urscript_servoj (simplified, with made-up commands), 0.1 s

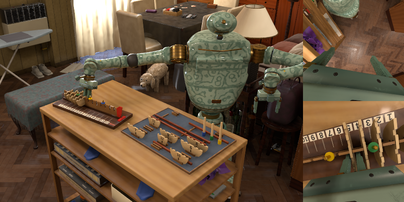R joints 132 121 -104 66 -135 97 -50, 161 -806 66, 24 -16 -96, -56 -83 0, 17. L joints 98 60 -93 132 121 -106 105, 371 234 95, 0 0 -100, 0 100 0, 110. Torso joints 304. Base. Camera 1999 -391 1016, -88 -1 -47, 0 100 -1
right: servoj([2.3024, 2.1093, -1.8158, 1.1481, -2.3517, 1.6948, -0.8734])
right: rq_move(216)
left: servoj([1.7066, 1.0530, -1.6279, 2.3029, 2.1036, -1.8456, 1.8352])
left: rq_move(0)
set_torso([0.304])
set_base([0.000, 0.000, 0.0000])

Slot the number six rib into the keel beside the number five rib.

right: servoj([2.2885, 2.1073, -1.8006, 1.1530, -2.3516, 1.7047, -0.8745])
set_base([0.000, 0.000, -0.0001])
